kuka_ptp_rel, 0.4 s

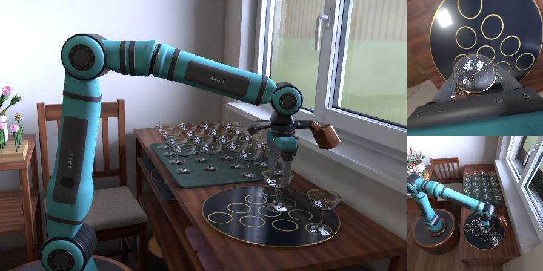R joints -14 4 101 1 75 -13, 668 159 907, 0 1 -100, -46 89 1, 86. Base. Camera 743 -934 1295, -26 93 -25, 96 28 3

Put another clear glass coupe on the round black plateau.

PTP_REL {A1 2.88, A2 1.67, A3 -0.98, A4 -0.03, A5 -0.86, A6 -6.01}
GRIP(82.0)
